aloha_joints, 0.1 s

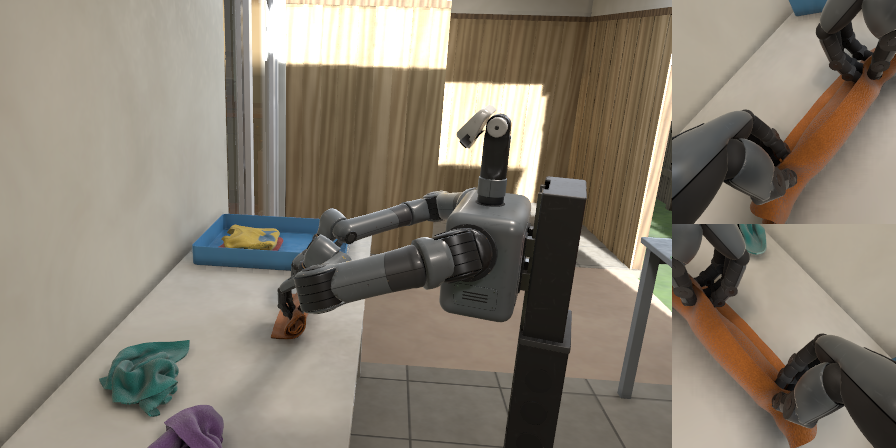R joints 48 62 -59 108 60 -55 28, 593 -159 860, -11 -3 -99, 86 50 -11, 2, tips 18 40 122, 25 58 125, 6 59 124, -13 53 121. L joints 66 45 -81 112 41 -74 88, 549 5 859, -12 -2 -99, -99 2 12, 5, tips 18 -38 122, 25 -61 125, 6 -59 125, -13 -54 121. Torso joints 623. Base. Camera -96 1387 1605, 34 -89 -30, -93 -37 3
[1.152, 0.777, -1.408, 1.950, 0.720, -1.294, 1.540, 0.05, 0.018, -0.038, 0.122, 0.025, -0.061, 0.125, 0.006, -0.059, 0.125, -0.013, -0.054, 0.121, 0.840, 1.089, -1.027, 1.893, 1.055, -0.966, 0.497, 0.03, 0.018, 0.040, 0.122, 0.025, 0.058, 0.125, 0.006, 0.059, 0.124, -0.013, 0.053, 0.121, 0.623, 0.000, 0.000, 0.000]

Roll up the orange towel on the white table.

[1.152, 0.778, -1.407, 1.951, 0.722, -1.294, 1.538, 0.00, 0.021, -0.069, 0.107, 0.023, -0.041, 0.116, 0.006, -0.049, 0.120, -0.013, -0.053, 0.121, 0.969, 1.149, -1.191, 1.903, 1.103, -0.871, 0.551, 0.00, 0.022, 0.068, 0.108, 0.023, 0.039, 0.116, 0.006, 0.049, 0.120, -0.013, 0.053, 0.121, 0.623, 0.000, 0.000, 0.000]
